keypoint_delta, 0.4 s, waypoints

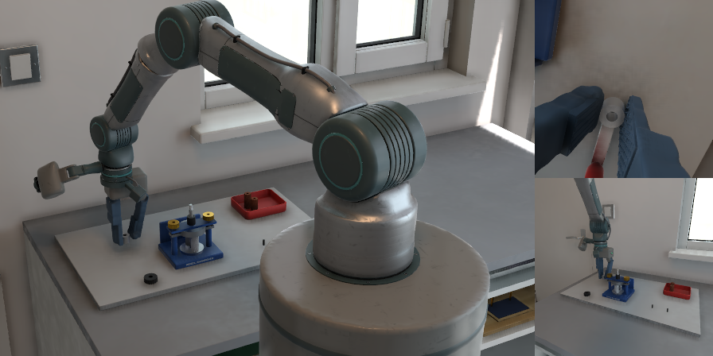R -302 925 1652, 0 100 0, -88 0 -47, 19. Base. Camera 977, 1 43 90, 100 -1 0

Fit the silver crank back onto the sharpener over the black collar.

R550408496491500496508500505 B500500500
